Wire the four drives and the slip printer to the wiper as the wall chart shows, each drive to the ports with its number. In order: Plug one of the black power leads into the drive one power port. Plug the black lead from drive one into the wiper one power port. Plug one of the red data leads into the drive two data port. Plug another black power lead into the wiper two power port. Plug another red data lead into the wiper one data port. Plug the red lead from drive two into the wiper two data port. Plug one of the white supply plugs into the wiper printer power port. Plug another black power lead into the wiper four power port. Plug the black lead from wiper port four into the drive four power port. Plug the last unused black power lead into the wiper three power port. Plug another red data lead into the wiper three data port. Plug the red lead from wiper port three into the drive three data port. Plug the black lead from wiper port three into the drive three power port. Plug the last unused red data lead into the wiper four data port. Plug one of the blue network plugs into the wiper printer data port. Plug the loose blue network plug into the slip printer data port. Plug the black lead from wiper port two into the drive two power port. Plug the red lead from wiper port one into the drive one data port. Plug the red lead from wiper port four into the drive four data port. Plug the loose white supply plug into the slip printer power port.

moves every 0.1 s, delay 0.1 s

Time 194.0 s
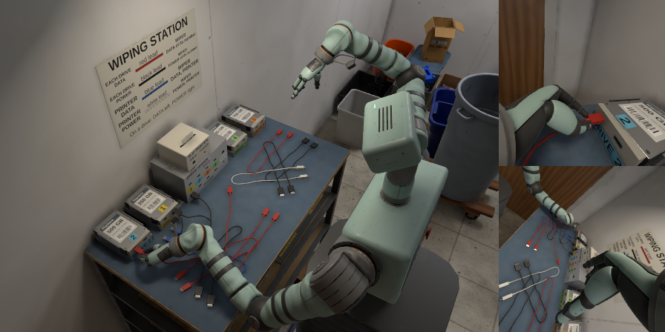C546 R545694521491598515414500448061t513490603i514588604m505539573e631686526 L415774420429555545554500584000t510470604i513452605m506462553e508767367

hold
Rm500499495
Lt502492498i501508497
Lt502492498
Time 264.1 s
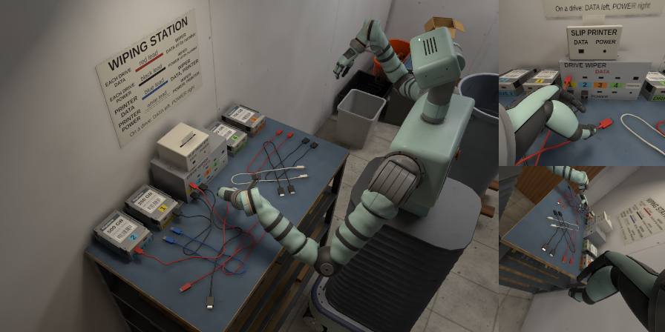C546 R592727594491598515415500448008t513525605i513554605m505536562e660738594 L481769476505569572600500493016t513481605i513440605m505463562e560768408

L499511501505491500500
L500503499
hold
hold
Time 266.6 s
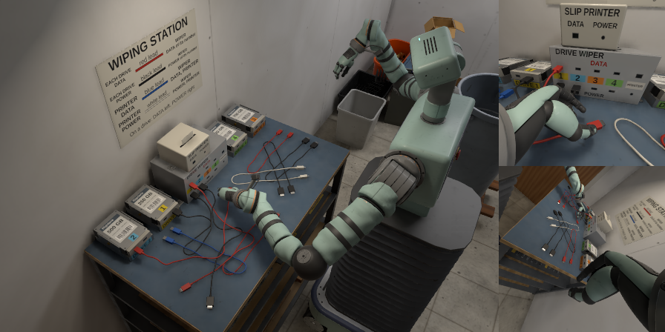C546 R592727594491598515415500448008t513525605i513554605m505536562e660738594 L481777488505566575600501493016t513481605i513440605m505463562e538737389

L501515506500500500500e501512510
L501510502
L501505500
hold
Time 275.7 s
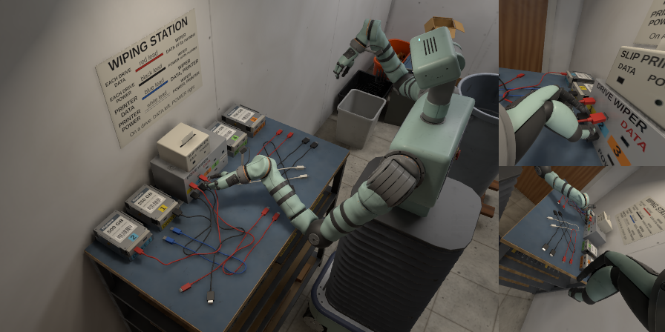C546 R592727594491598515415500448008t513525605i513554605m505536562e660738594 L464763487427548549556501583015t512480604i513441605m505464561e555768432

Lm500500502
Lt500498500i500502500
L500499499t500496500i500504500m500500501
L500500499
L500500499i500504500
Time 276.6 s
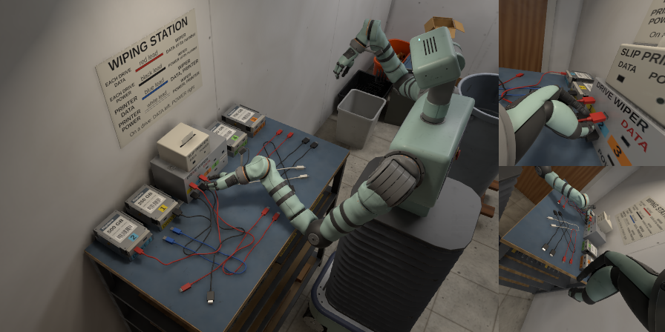C546 R592727594491598515415500448008t513525605i513554605m505536562e660738594 L463764487427548549556501583006t513474604i513449605m505464562e555768432

Li500504500
L499498500501498500500t500497500
L498496501501497500500t500497500
L497496502500497500500i500501500
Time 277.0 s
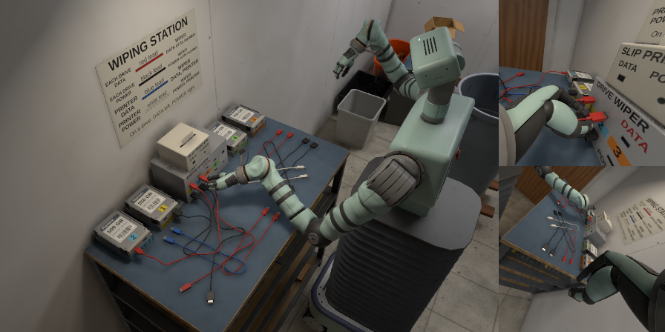C546 R592727594491598515415500448008t513525605i513554605m505536562e660738594 L462764487426547548554500584002t512472604i513451606m505463562e555768434

L497496503500497500500t501499500i501504499
L495496504500497500500t502495499i501508498m500500498
L493498505500497500500
L493499506500497500500m500500497e493494507
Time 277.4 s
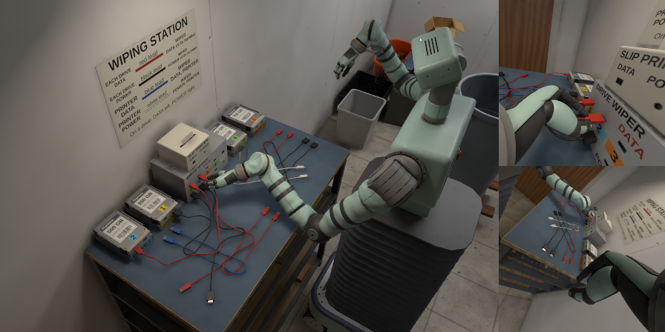C546 R592727593491598515415500448008t513525605i513554605m505536562e660738594 L462763487424548543550501587002t509471604i513450606m505463561e554767438

L493500506
hold
L495500502i501509497m500500498
hold
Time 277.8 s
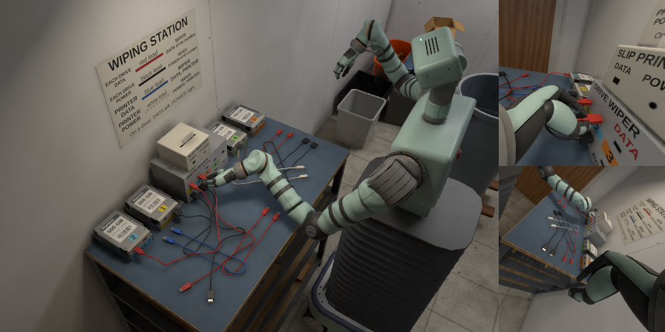C546 R592727594491598515415500448008t513525605i513554605m505536562e660738594 L461763488423548543549501587002t508471604i513450606m505463559e553766439

hold
L498500500500501500500
L499500499500503500500
L500499498501504500500
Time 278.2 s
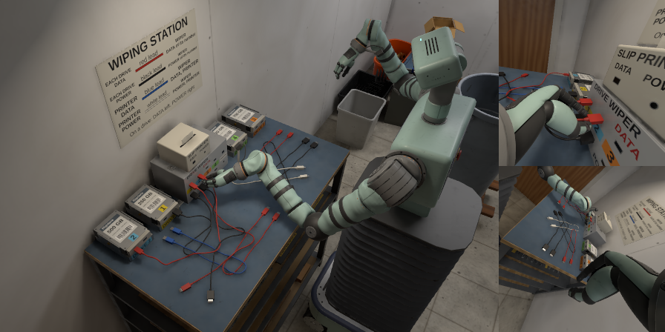C546 R592727594491598515415500448008t513525605i513554605m505536562e660738594 L461763488424548544551501586002t509471604i513450606m505463558e553766437

L502499498501503500500
L502499499500502500500t504493498i502510496m500500499
Lt503494498i502508497
L501498500
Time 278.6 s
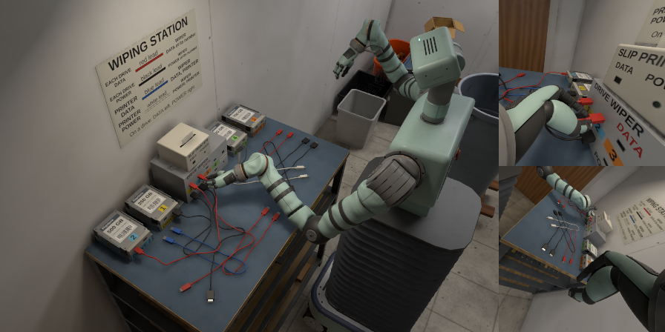C546 R592727594491598515415500448008t513525605i513554605m505536562e660738594 L461763488426548547554501584000t512470604i514454605m506463557e554767435

Li501507498
Lt501494499
Lt501497499i500503499m500500501
Lt501503500i500496500m500500502
Lt501506501i499491501m500499503
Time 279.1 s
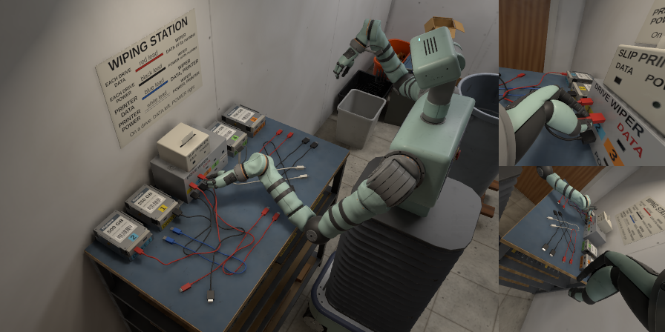C546 R592727594491598515415500448008t513525605i513554605m505536562e660738594 L462763488426548547554501584000t512471604i514453605m506463558e554767435

Lt501507501i499491501m500499503
Lt500507501i499491501m500500502
Lt500503500m500500502
Li500499500
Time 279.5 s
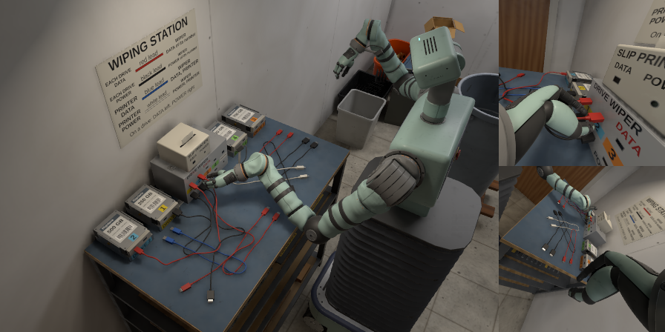C546 R592727594491598515415500448008t513525605i513554605m505536562e660738594 L461763488426548547554501584011t513477605i513444606m506463561e554767435

Lm500500501
Lm500501501
L502497498
L508487495500502500500
L518476493500505499500
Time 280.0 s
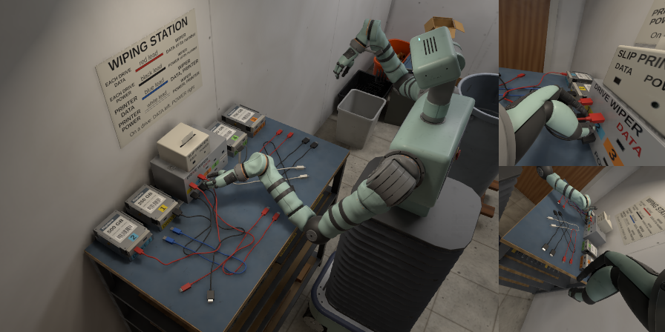C546 R592727594491598515415500448008t513525605i513554605m505536562e660738594 L464759487427548549556500583010t513477604i513444606m506464562e554767434

L530475498499515498500e508506481
L540480506497527497500e506505468
L541488511496533496500e503501463
L538495515495535496500e497495462
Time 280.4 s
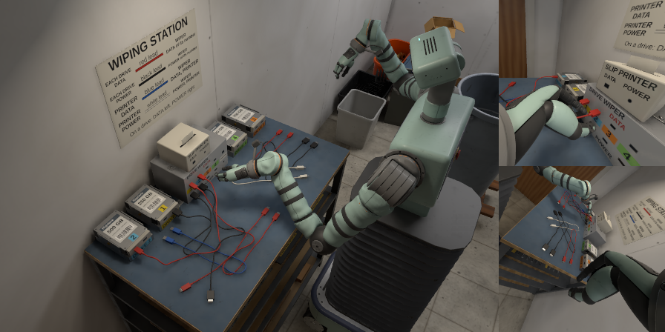C546 R592727594491598515415500448008t513525605i513554605m505536562e660738594 L479753490449553567580501560010t513477604i513445606m506464562e557769423

L534498517495535497500e491489462
L531500516495535497500e485484462
L530501516495536498500e481479465
L529500516494536499500e478475470
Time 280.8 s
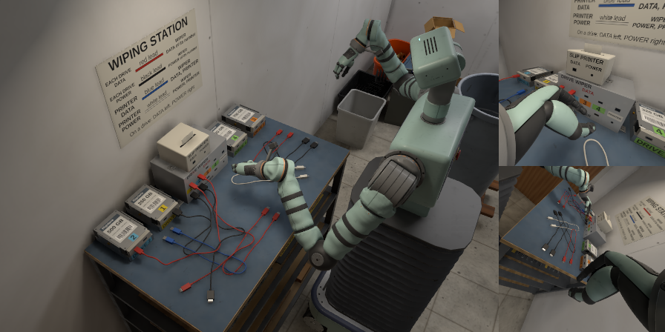C546 R592727594491598515415500448008t513525605i513554605m505536562e660738594 L496753499495562578600501505010t513477604i513445606m506464562e552763408

L528499516494535499500
L528500516495535500500
L529500516495536501500
L529499517495536502500
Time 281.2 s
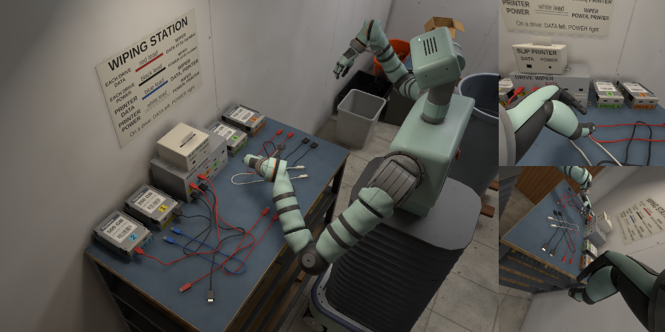C546 R592727594491598515415500448008t513525605i513554605m505536562e660738594 L508754505529568567592501460010t513477604i513445606m506464562e542752401

L529499518495535502500e478480511
L530500519495535503500e480486520
L532502520496535504500e483491527
L534506520497535504500e486495532
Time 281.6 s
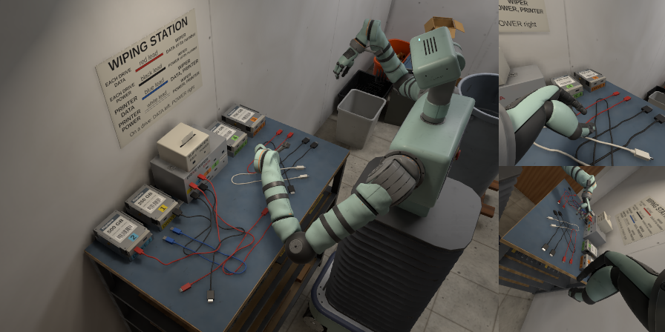C546 R592727594491598515415500448008t513525605i513554605m505536562e660738594 L525756514555575536554500416010t513477604i513445606m506464562e533745409

L532515519497534504500e492501535
L527525517498531505500
L517528511499524504500
L507526504499517503500
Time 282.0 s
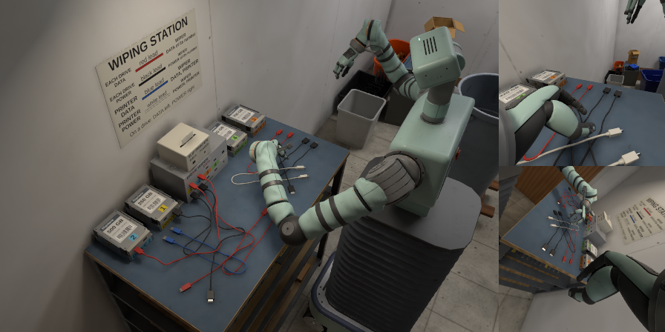C546 R592727594491598515415500448008t513525605i513554605m505536562e660738594 L534766519560579511518500402010t513477604i513445606m506464562e532747422

L502516500500509501500
hold
hold
hold
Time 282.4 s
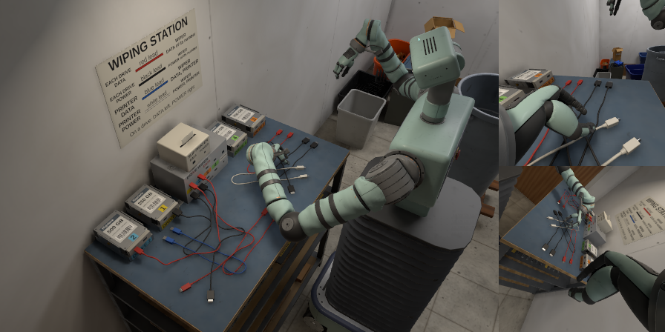C546 R592727594491598515415500448008t513525605i513554605m505536562e660738594 L535770519560580506510500400010t513477604i513445606m506464562e532748425

L510502500500500502500t500502500i500498500
L519506501500500504500
L523509501500500504500
L524511501500501504500
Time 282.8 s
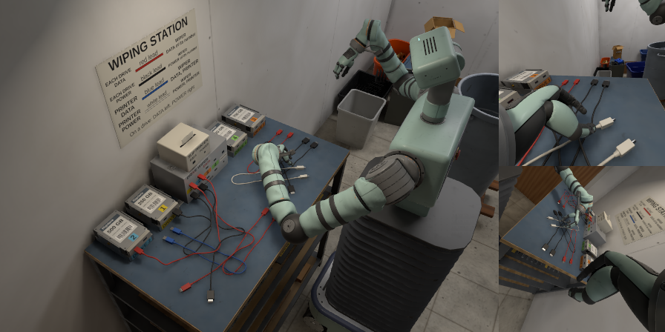C546 R592727594491598515415500448008t513525605i513554605m505536562e660738594 L541773520557582506510500400013t513479604i513443606m506464562e534751424

L520514501
L513517501
L507516500
L503512499
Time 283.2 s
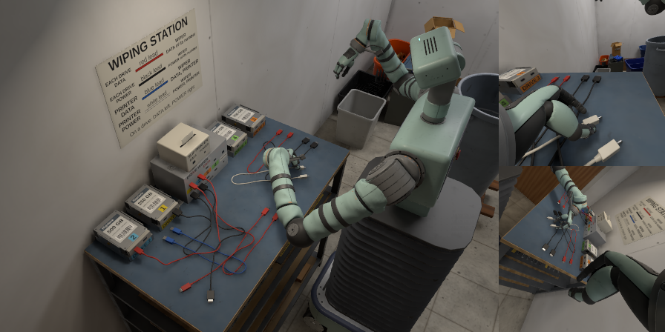C546 R592727594491598515415500448008t513525605i513554605m505536562e660738594 L547781520555583505509501400013t513479604i513443606m506464562e538755424

L501505499
hold
hold
Lt499495501i500506500
hold
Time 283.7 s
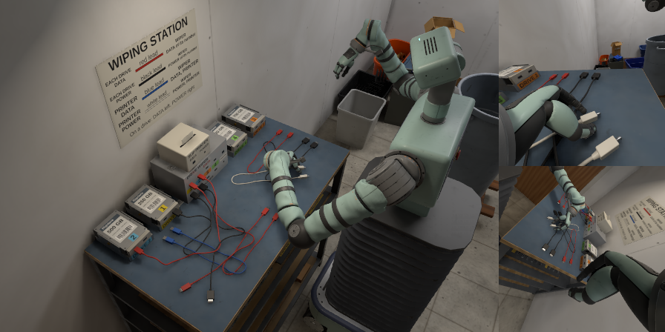C546 R592727594491598515415500448008t513525605i513554605m505536562e660738594 L547782520555583505509501400012t513478605i513444606m506464562e539755424

Lt499495500i500506500
Lt499492499i500507499
Lt499492499i500505500
hold
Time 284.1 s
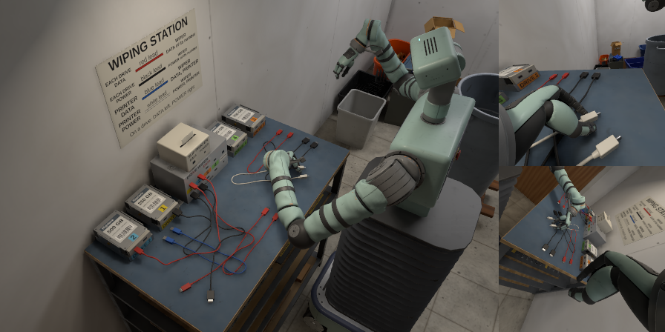C546 R592727594491598515415500448008t513525605i513554605m505536562e660738594 L547782520555583505509500400007t514476605i513451605m506464562e539755424

Lt499495499i500501500
Lt500486496i502510496m500500499
Lt500479493i503516493m500500497
Lt501475491i504520491
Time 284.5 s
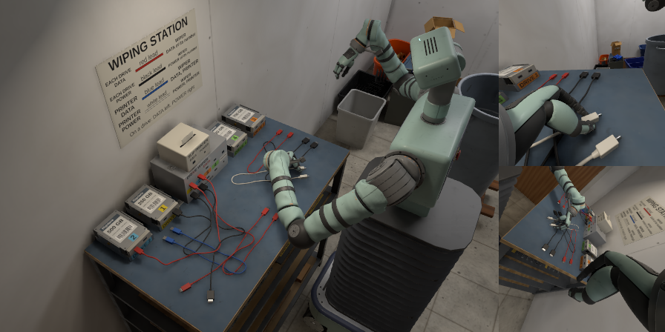C546 R592727594491598515415500448008t513525605i513554605m505536562e660738594 L547782520555583505509500400003t514474605i514454605m506464561e539755424

Lt501475490m500500497
Li504519491m500500497
hold
Lt500477491m500500497
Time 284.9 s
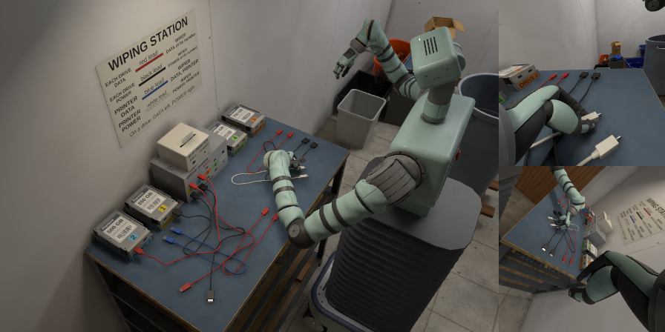C546 R592727594491598515415500448008t513525605i513554605m505536562e660738594 L547782520555583505509500400002t515473605i514455605m506463558e539755424

L500492499500499500500t500478492i503517492
L499478499500496500500t500480493i503516493m500500497
L492469498500489500500t500486496i502511496e493492493
L482469495500479499500t501489497i501509497m500500498e496494486
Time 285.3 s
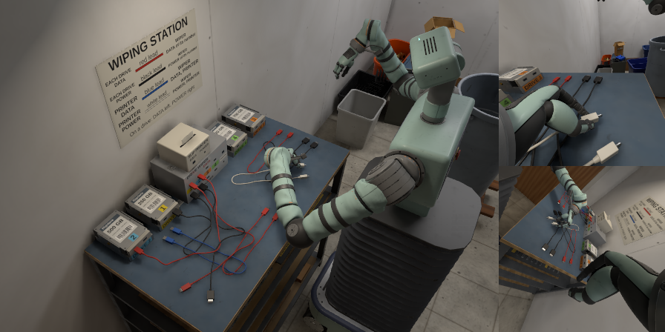C546 R592727594491598515415500448008t513525605i513554605m505536562e660738594 L545774520554583509517500401001t513473605i514454605m506463555e537753422

L476476494501472499500t501491498i500507498m500499498e500497483
L473485494501470499500e504501484
L473492494501469499500i501508497e508505488
L474496495501469499500t501493498i501507497m500500501e511509492
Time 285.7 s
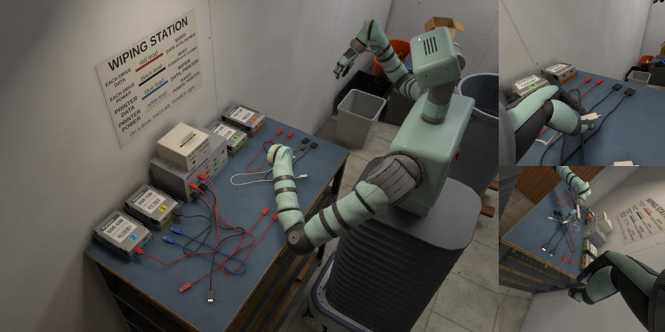C546 R592727594491598515415500448008t513525605i513554605m505536562e660738594 L532767519544582536563500422002t513473605i513453606m506462553e538753415

L476498495501469499500t501494498i501506498e513513498
L477499495501469499500i501505498m500500502
L478499496501469500500t501492498i501508498m500500502
L479500496501469500500t501488497i502512496m500500501
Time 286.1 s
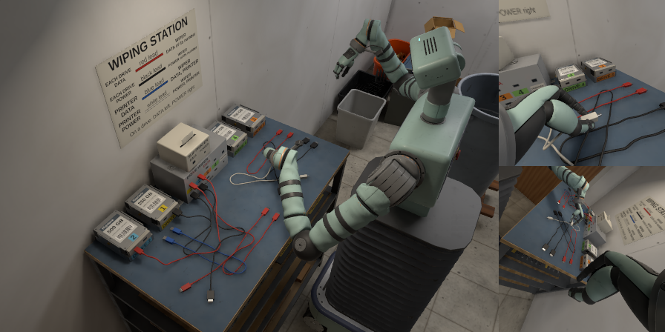C546 R592727594491598515415500448008t513525605i513554605m505536562e660738594 L521767518524581554591500459003t514473605i513452606m506463555e543759415

L479500496501468500500t502484494i503516493m500500499
L479500497501468500500t501485495i502514494
L479500498501469500500t501489497i502511496m500500498
L479500498500468500500t501488496
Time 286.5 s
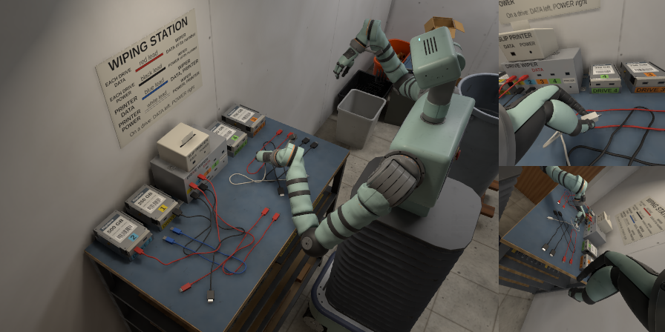C546 R592727594491598515415500448008t513525605i513554605m505536562e660738594 L511767517501579561600499500002t514472605i513453605m506462554e551766425

L478499498500468501500t501486496i502513495
L478499498500469501500t501487496i502513495e512504537
L476500498501469501500t501488496i502512495e509499538
L474501498501469501500t501489497i502511496e507495540
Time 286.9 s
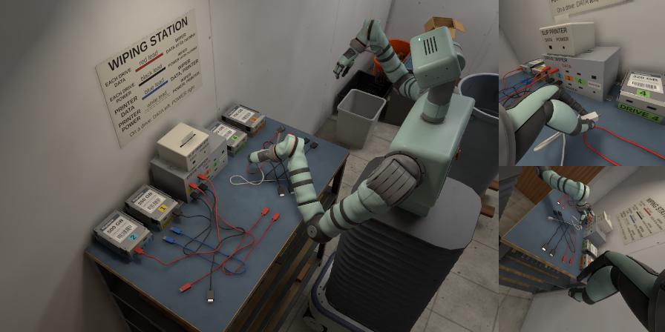C546 R592727594491598515415500448008t513525605i513554605m505536562e660738594 L500767516472578556589498546002t514472605i513453606m506463553e557768441

L472504499500469501500t501490497i502510496e503490540
L469508501500469501500t500489497i502511496e497484540
L472513502500475501500t500488496
L479518504500486500500i502512495
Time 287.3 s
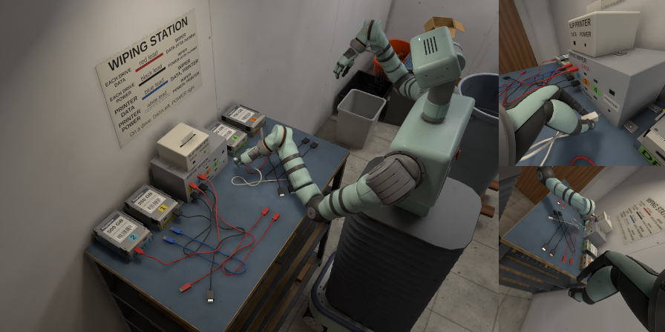C546 R592727594491598515415500448008t513525605i513554605m505536562e660738594 L484772516449577539559498581002t514472605i514453606m506463553e557762457

L487516503500494500500
L495507500t500487496i502513495
hold
Lt500489497i501510497
